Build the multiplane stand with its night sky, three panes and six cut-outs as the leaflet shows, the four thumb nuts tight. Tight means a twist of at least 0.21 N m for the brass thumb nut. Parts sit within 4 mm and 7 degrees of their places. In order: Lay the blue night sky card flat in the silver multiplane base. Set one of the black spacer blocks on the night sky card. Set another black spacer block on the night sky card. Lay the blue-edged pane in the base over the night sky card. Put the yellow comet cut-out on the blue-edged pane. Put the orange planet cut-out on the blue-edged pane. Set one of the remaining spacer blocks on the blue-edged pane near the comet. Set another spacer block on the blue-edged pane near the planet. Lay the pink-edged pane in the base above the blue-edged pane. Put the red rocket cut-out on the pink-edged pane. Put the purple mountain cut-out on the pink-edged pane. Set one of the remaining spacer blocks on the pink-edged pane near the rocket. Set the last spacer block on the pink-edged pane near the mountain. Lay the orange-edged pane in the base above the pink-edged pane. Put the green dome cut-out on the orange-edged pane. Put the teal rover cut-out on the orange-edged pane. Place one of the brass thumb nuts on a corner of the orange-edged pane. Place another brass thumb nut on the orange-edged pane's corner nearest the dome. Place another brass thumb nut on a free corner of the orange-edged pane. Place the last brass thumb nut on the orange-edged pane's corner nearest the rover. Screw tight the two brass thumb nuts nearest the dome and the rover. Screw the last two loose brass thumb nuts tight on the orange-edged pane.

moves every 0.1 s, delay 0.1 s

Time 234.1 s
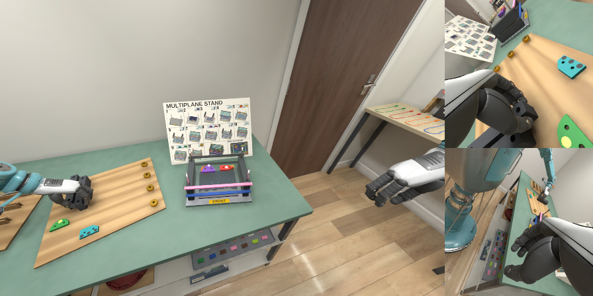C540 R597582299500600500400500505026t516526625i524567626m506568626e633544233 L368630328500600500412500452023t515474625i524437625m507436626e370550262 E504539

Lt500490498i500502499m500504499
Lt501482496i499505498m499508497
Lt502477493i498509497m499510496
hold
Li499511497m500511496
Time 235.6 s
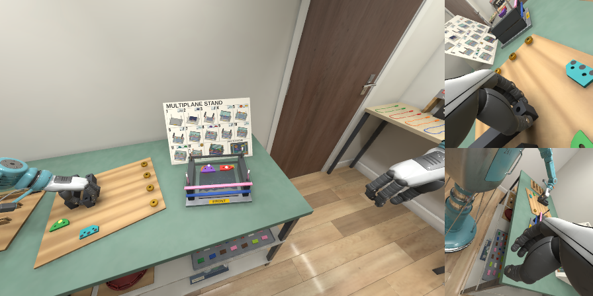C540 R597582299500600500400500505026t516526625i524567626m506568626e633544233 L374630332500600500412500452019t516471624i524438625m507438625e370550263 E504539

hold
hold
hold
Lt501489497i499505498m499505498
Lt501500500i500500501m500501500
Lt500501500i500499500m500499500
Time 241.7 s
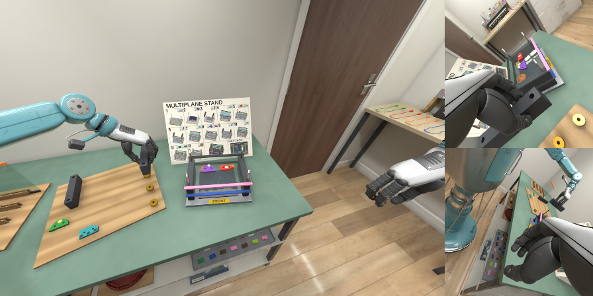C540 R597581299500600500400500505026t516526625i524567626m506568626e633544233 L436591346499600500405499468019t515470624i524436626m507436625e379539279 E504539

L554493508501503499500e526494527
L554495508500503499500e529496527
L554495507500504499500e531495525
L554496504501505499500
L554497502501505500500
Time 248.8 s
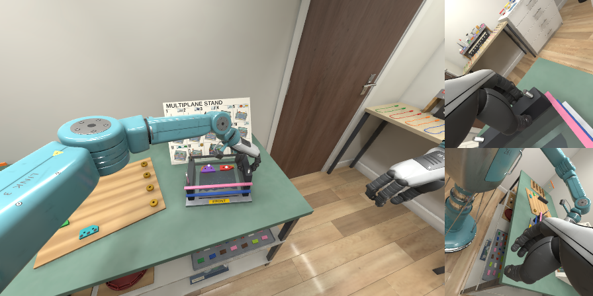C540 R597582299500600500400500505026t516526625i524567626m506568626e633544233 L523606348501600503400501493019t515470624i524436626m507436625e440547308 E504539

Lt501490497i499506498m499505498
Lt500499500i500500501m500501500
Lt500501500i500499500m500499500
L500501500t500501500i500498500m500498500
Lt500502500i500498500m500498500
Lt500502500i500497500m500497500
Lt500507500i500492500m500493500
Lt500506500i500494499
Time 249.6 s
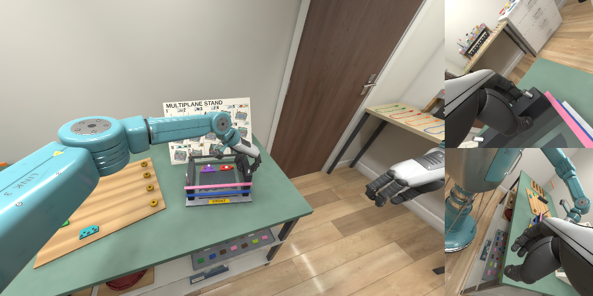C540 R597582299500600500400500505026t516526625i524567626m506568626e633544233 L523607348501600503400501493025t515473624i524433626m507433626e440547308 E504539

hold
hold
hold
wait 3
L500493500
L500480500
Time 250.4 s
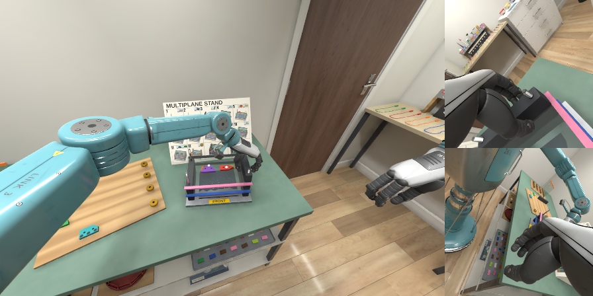C540 R597582299500600500400500505026t516526625i524567626m506568626e633544233 L523607348501600503400501493037t515479624i524427625m507427626e440547308 E504539

L494472502500496500500
L483473505500489500500
L471478509499482499500e470473497
L461486511499477499500e464473494
L455491512499474500500
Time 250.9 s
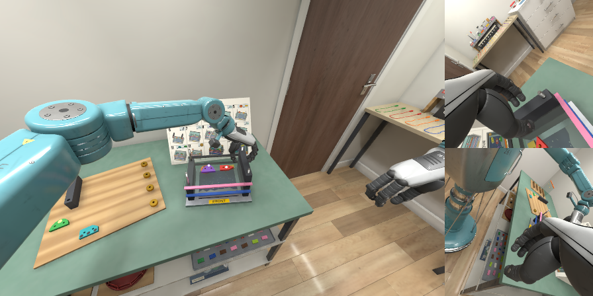C540 R597582299500600500400500505026t516526625i524567626m506568626e633544233 L516595350501600503402502478037t515479624i524427625m507427626e432537307 E504539

L453493512499472500500
L452493511499472500500
L451492510500473500500e471477486
L450493510500473499500e473479484
L450494509499472499500
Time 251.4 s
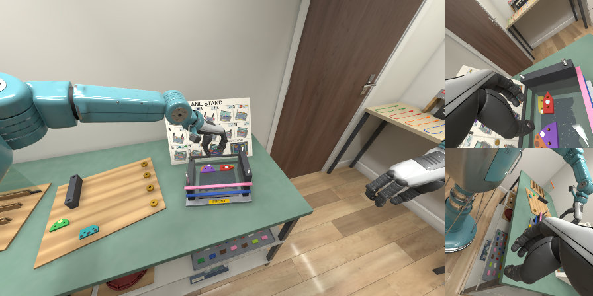C540 R597582299500600500400500505026t516526625i524567626m506568626e633544233 L491591357500600503425502434037t515479624i524427625m507427626e414525301 E504539

L449496508499472500500
L448495507500472500500
L448498506499473499500
L448500506499473499500e476505486
L447502505500472500500
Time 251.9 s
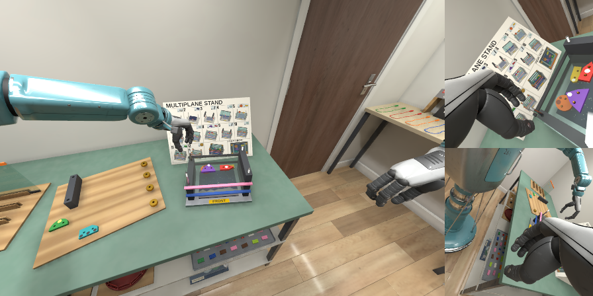C540 R597581299500600500400500505026t516526625i524567626m506568626e633544233 L463587361501600502467502405037t515479624i524427625m507427626e400519293 E504539

L447502504500473500500
L448503503500473500500
L448505503500473499500e483512489
L447507501500473499500
L447507499500473500500
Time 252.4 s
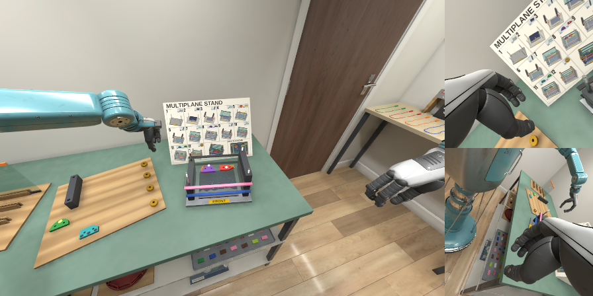C540 R597582299500600500400500505026t516526625i524567626m506568626e633544233 L434589364501600503518502402037t515479624i524427625m507427626e389524286 E504539

L449508497501473500500
L450510496501473500500
L451512494500473500500
L452514492499473500500
L453515491499472500500
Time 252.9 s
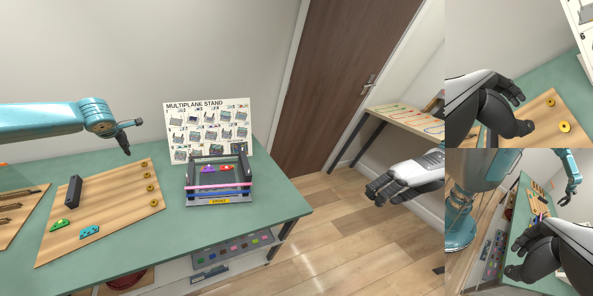C540 R597582299500600500400500505026t516526625i524567626m506568626e633544233 L406595362501600504564502423037t515479624i524427625m507427626e382530281 E504539

L454516490500472500500
L455517488500472500500
L457519487499473500500
L459520486499473500500
L460520485499472500500
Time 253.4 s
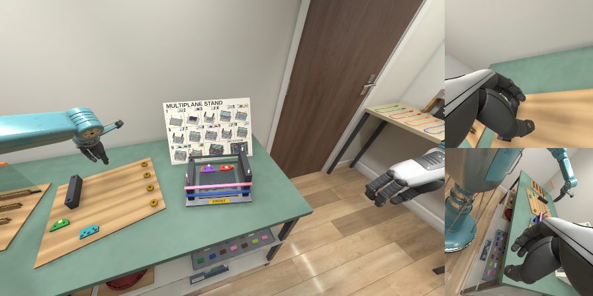C540 R597582299500600500400500505026t516526625i524567626m506568626e633544233 L381604357500600503594501466037t515479624i524427625m507427626e381535280 E504539

L462521484499472500500
L464521484499472500500
L465521485499472500500e509512511
L466520485499472500500e512514514
L470518487499475500500e514516514
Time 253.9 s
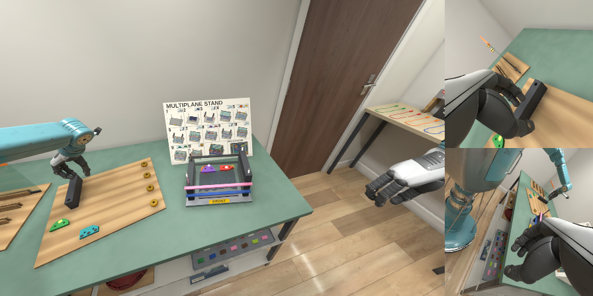C540 R597582299500600500400500505026t516526625i524567626m506568626e633544233 L360615348500600501598500518037t515479624i524427625m507427626e383542283 E504539

L477515489499479500500
L485510493500486500500
L493504497500494500500
hold
hold
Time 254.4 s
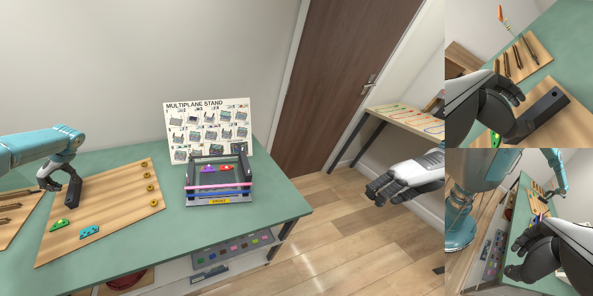C540 R597582299500600500400500505026t516526625i524567626m506568626e633544233 L350622344501600500587499549037t515479624i524427625m507427626e389549289 E504539

hold
hold
L500510500
L500520500
L500521500
L500516500
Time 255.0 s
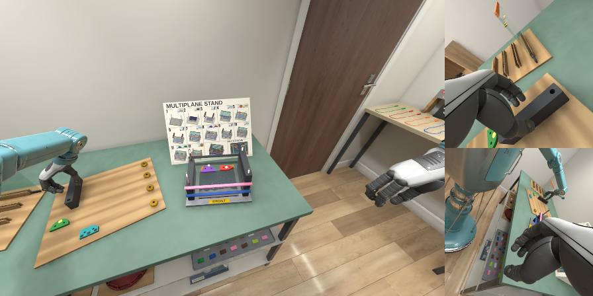C540 R597582299500600500400500505026t516526625i524567626m506568626e633544233 L350626344501600500587500549037t515479624i524427625m507427626e391552290 E504539

L500509500
L500503500
hold
hold
Lt500496500i500502500m500503500
Lt500494500i500504500m500506500
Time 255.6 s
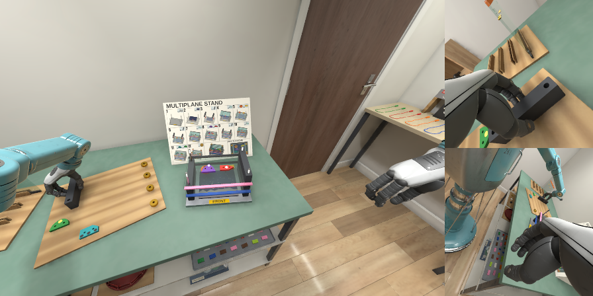C540 R597582299500600500400500505026t516526625i524567626m506568626e633544233 L350630344500600500587500548037t515479624i524427625m507427626e393555291 E504539

Li500504500
Lt500496500i500504500m500506500
Lt500496500i500504500m500506500
Lt500496500i500504500m500506500
Lt500501500i500504500m500501500
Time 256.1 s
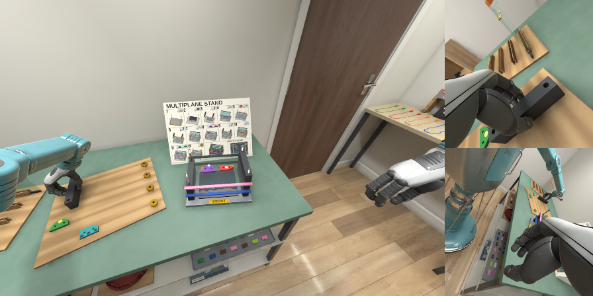C540 R597582299500600500400500505026t516526625i524567626m506568626e633544233 L350630344500600500587500548024t515473624i524433625m507435626e392555291 E504539

Li500504500
Li500505500
Lt500494499i499501500m500504499
Lt501485496i499503498m499507497
Lt502478494i499506497m499510496
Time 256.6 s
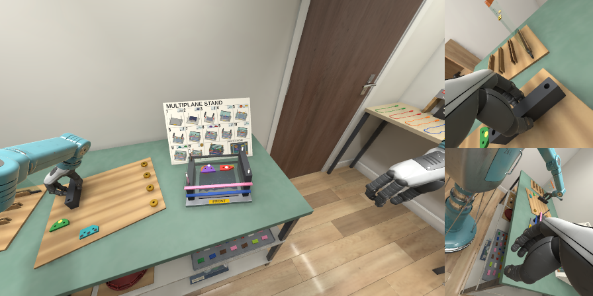C540 R597582299500600500400500505026t516526625i524567626m506568626e633544233 L350630344500600500587500548022t515474625i524438626m507437626e392555291 E504539

Lt502478493i499509497m499511495
Lt502480494
hold
hold
L500493500
L501487501500501500500
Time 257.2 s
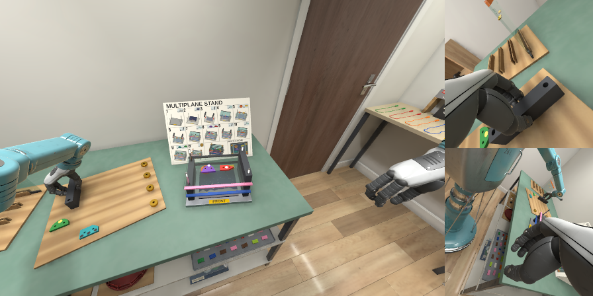C540 R597582299500600500400500505026t516526625i524567626m506568626e633544233 L350630344500600500587500548019t515471624i524437625m506438625e393555291 E504539

L504483504500508500500
L508481508500516500500
L511481511500522500500
L514483513500526500500e485481486
L516484514500528500500e487482487
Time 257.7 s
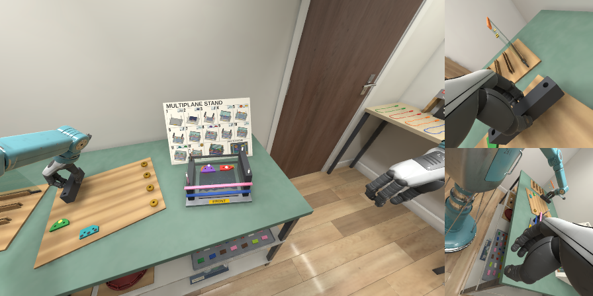C540 R597582299500600500400500505026t516526625i524567626m506568626e633544233 L353622347500600500596500529019t515471624i524437625m506438625e386547286 E504539

L517484514501528500500e488485488
L518484514501528500500
L520484514500528499500
L522484514500527499500
L524483514501527500500
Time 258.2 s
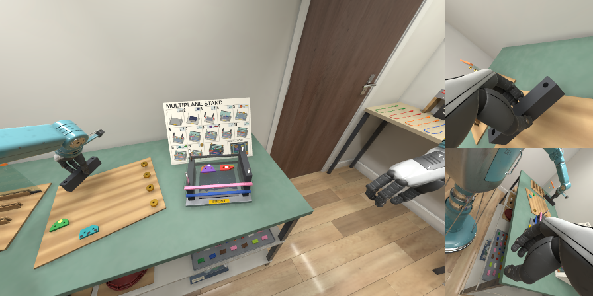C540 R597582299500600500400500505026t516526625i524567626m506568626e633544233 L363613354500600500597500477019t515471624i524437625m506438625e380539279 E504539

L527484513501528500500
L529485512500527500500
L532485512500527500500
L534485512500528499500e499492498
L536485511500528499500
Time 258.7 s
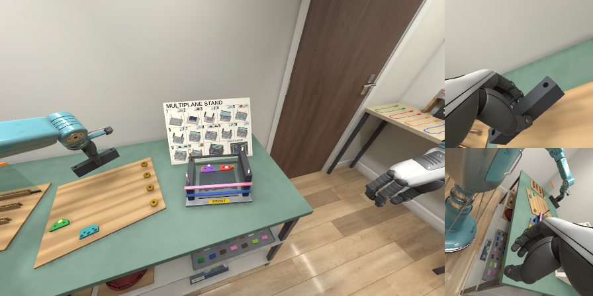C540 R597582299500600500400500505026t516526625i524567626m506568626e633544233 L378604361500600501573501432019t515471624i524437625m506438625e377537275 E504539

L538485510500527500500
L540486509500527500500
L542486508500528499500
L543487506500528499500
L544488504500527500500e506492508
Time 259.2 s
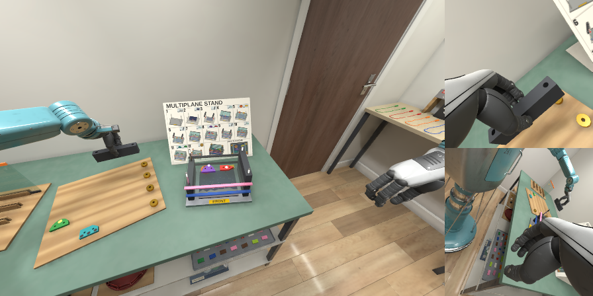C540 R597582299500600500400500505026t516526625i524567626m506568626e633544233 L399597366501600500529500404019t515471624i524437625m506438625e378534276 E504539

L544489503500527500500
L543489501500528500500
L542491499500528500500
L541492497500528500500
L540494496500528500500
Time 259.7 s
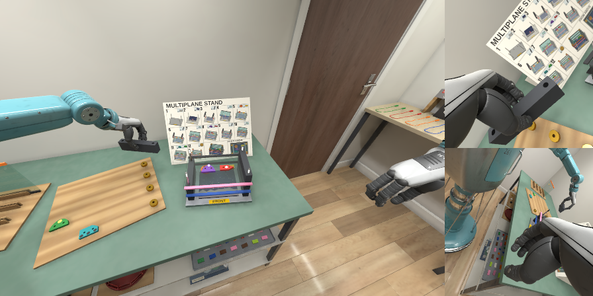C540 R597581299500600500400500505026t516526625i524567626m506568626e633544233 L423591367501600500478500403019t515471624i524437625m506438625e382531280 E504539

L539495495500528499500
L538497492500528499500e511501512
L536498491500528500500t501480493
L535499489500527500500
L534500488500527500500
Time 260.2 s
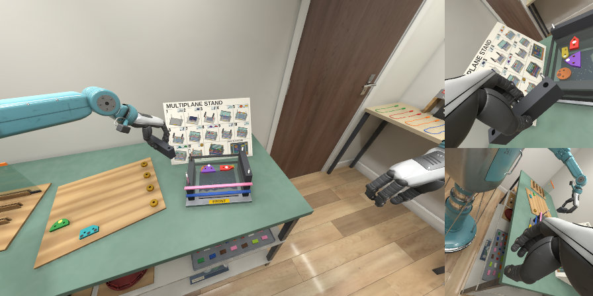C540 R597582299500600500400500505026t516526625i524567626m506568626e633544233 L444589363501600500432500427019t515471624i524437625m506438625e387533287 E504539

L532499487500528500500
L531499486500528500500
L530500486500528500500
L528500486500527500500e519503514
L523500488500523500500
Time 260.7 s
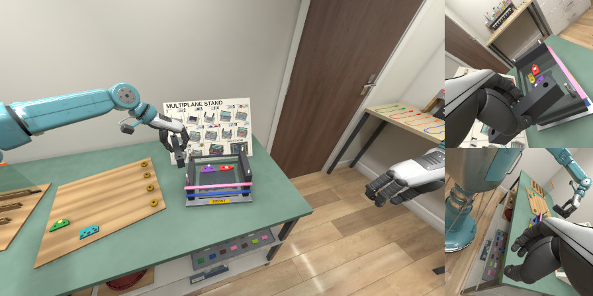C540 R597582299500600500400500505026t516526625i524567626m506568626e633544233 L461588356501600499405500470019t515471624i524437625m506438625e395537294 E504539

L517500490500517500500
L509500495500510500500
L502500498
hold
hold
